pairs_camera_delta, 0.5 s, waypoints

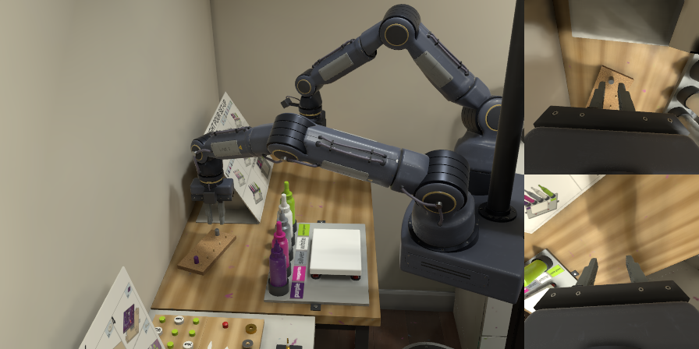R 150 -69 1811, 6 88 47, 53 -43 73, 52. L -128 125 1648, 6 88 48, 99 1 -14, 23. Base. Camera 951, -6 -88 -48

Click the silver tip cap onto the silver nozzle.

R: position x=+0 y=+0 z=+0 | L: position x=+1 y=+28 z=+15 rotation rx=+0.1 ry=-0.2 rz=-0.1 | base forward=+0 left=+0 turn_left=+0.0
